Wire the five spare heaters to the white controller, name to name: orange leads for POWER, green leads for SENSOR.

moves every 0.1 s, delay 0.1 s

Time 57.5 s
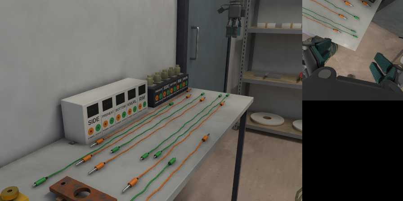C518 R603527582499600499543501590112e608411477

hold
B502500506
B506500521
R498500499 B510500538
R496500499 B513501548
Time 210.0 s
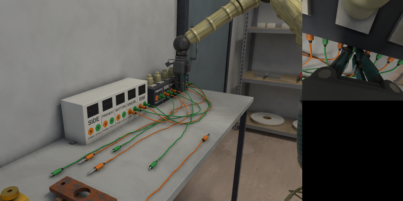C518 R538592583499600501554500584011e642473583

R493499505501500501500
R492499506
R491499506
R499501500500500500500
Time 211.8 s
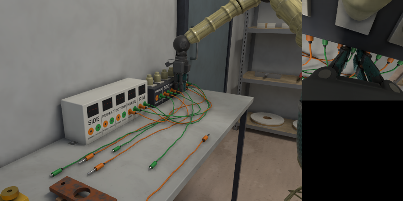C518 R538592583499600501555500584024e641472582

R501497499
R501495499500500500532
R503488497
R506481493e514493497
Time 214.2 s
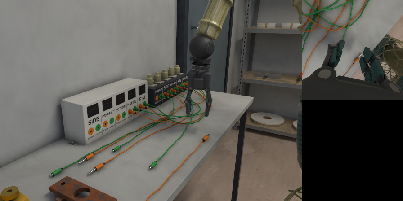C518 R543584473500600503594501467056e597423500

R499506458499515500500e487498453
R499511471499510500500e486502459
R498514485e487504470
R499514495499501501500e488505480
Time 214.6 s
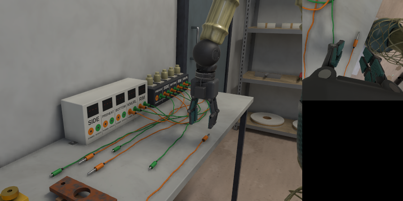C518 R544587454501600503584500446056e592422478

R500511500e491505490
R500506500e494503496
R500503500e497502499
Re499501500
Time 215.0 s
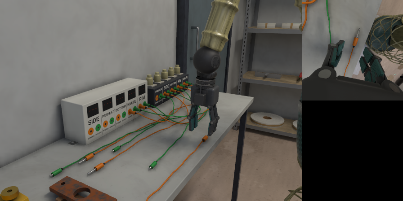C518 R544591453501600502584501445056e588424471

hold
hold
R502508500500500500469
R503517500
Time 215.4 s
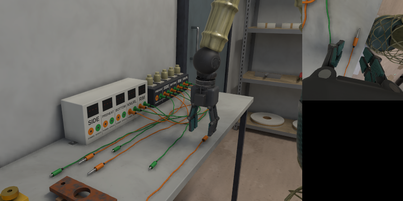C518 R544592453501600502584501445056e588424471

R503522500500499500500
R502522500
R501517500
R500509500
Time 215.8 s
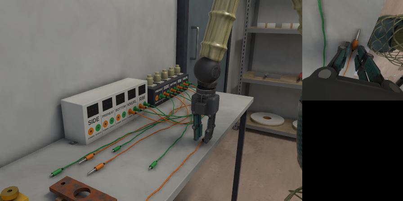C518 R545600453501600502584500446025e580429467

R500504500
hold
R500502500500500500475
hold
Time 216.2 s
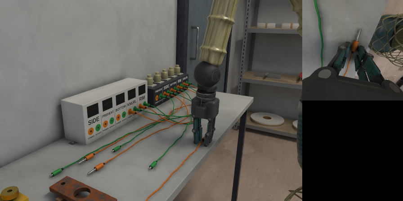C518 R545602453500600501584500446025e578430467

hold
hold
hold
hold
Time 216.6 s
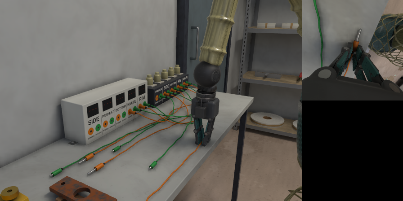C518 R545602453500600501584500446012e578431467

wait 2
R500492500
R500481501
R500467502501499499500
R500459506500496499500e537478527
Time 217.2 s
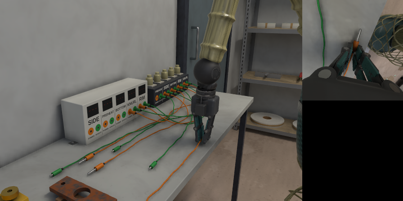C518 R545599453500600501584500446012e582428468

R498465516500491500500e532483538
R496477528500485500500e522492544
R494490541500477499500
R492497550500471499500
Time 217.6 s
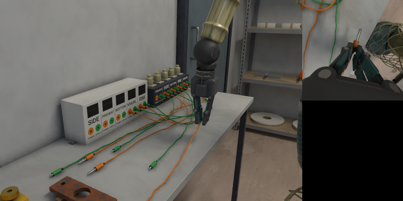C518 R544584460500600502591501458012e595421483

R491501557500468500500e510513566
R491501559501467500500e514517570
R492501559501466500500
R491500559501466500500
